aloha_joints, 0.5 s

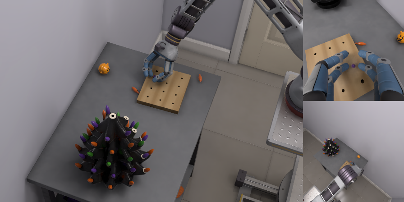R joints 10 47 108 70 43 -51, 867 58 51, 22 61 -76, 94 -34 -1, 24, tips 18 -20 146, 18 20 147, -18 20 146, -18 -20 146. Torso joints 385. Camera 486 1271 1545, 18 -58 -79, -93 -35 4
[0.180, 0.815, 1.893, 1.230, 0.744, -0.899, 0.19, 0.018, -0.020, 0.146, 0.018, 0.020, 0.147, -0.018, 0.020, 0.146, -0.018, -0.020, 0.146, 0.385]

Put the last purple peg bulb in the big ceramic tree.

[0.180, 0.817, 1.894, 1.234, 0.743, -0.904, 0.11, 0.018, -0.016, 0.146, 0.018, 0.014, 0.147, -0.018, 0.016, 0.146, -0.018, -0.016, 0.146, 0.385]
